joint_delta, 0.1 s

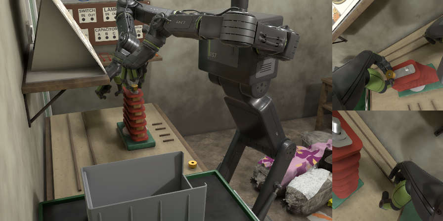R joints 111 56 -122 123 54 -60 79, 475 -218 118, 0 -1 -100, 100 0 0, 23, tips 17 20 106, 17 73 107, 6 44 74, -10 40 66, -22 39 59. L joints 108 15 -97 104 70 -78 83, 473 -41 219, 0 0 -100, -98 18 1, 18, tips 16 -31 124, 24 -64 125, 6 -62 124, -10 -41 57, -22 -41 52. Torso joints 465. Base. Camera 1093 955 630, -55 -73 -40, -80 61 -1

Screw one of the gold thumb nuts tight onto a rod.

R500501500501499500500501t500500500i500500500m500500499r500500500l501499499 L466563524500544633216485t502481494i498511497m500506498r500499499l500500499 B500500500
